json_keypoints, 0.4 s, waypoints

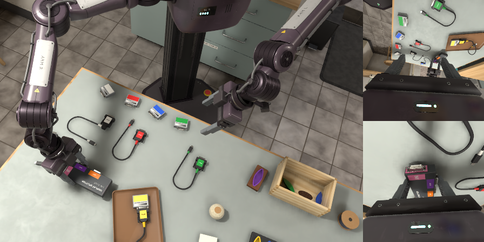R 498 -544 858, 27 31 -91, -76 66 0, 66. L 503 -144 1077, -18 -50 -85, 94 -35 0, 88. Camera 926 -417 1895, -45 21 -87, 26 96 10
{"right": {"points": [464.7, -581.9, 966.7, 530.1, -572.6, 857.7, 465.1, -516.2, 857.4]}, "left": {"points": [524.7, -84.0, 1178.8, 553.4, -162.2, 1076.9, 452.2, -124.8, 1076.8]}}

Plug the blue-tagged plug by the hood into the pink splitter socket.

{"right": {"points": [461.0, -548.3, 1026.5, 521.8, -533.2, 917.4, 462.2, -485.9, 917.2]}, "left": {"points": [521.1, -88.6, 1170.6, 549.9, -166.8, 1068.8, 448.8, -129.4, 1068.5]}}
